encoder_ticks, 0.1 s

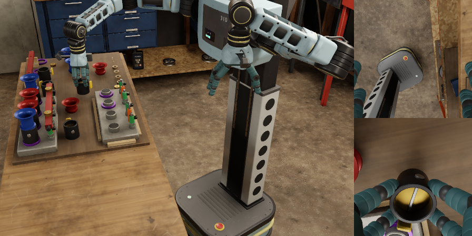R joints 96 53 -110 77 -83 77 -37, 544 -351 944, 0 -1 -100, -51 -86 0, 30, tips 20 -22 129, 19 24 130, -19 24 130, -19 -24 130. L joints 127 83 -96 118 -70 114 9, 355 352 1170, 0 0 -100, 87 -50 0, 112, tips 19 66 131, 19 -66 131, -19 -66 131, -19 66 131. Torso joints 733. Base. Camera 1055 1071 1702, -48 -69 -54, -82 57 1
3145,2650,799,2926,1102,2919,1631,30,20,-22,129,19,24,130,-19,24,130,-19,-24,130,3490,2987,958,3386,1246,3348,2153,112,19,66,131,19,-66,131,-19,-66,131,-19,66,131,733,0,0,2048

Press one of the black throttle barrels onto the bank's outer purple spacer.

3181,2676,795,3007,1097,2939,1380,15,19,5,116,19,-20,104,-19,-18,106,-19,19,105,3490,2987,958,3386,1246,3348,2152,112,19,66,131,19,-66,131,-19,-66,131,-19,66,131,733,0,0,2048
